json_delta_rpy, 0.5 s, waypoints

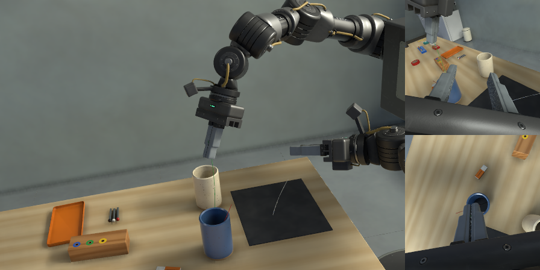R 743 6 277, 44 22 -87, 32 -95 -7, 1. L 546 71 257, 63 -75 -20, -75 -52 -41, 50. Camera 1014 904 812, -25 -85 -46, -93 34 -12

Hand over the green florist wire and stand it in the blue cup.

{"right": {"position": {"x": -1.7, "y": -3.6, "z": -54.0}, "rotation": {"roll": 1.6, "pitch": -0.6, "yaw": -0.5}, "grip": 0.03}, "left": {"position": {"x": 0.0, "y": 0.0, "z": -0.1}}}
